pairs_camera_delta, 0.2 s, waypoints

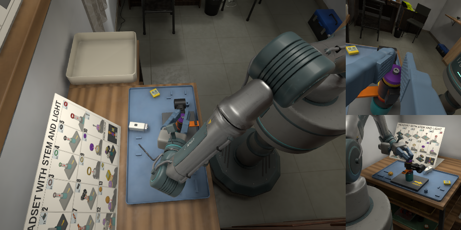R 43 -2 720, 22 -69 69, 97 19 -13, 15. Camera 801, 3 -48 -88

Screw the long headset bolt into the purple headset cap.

position x=+0 y=-1 z=-3 rotation rx=+0.0 ry=+0.1 rz=+0.0
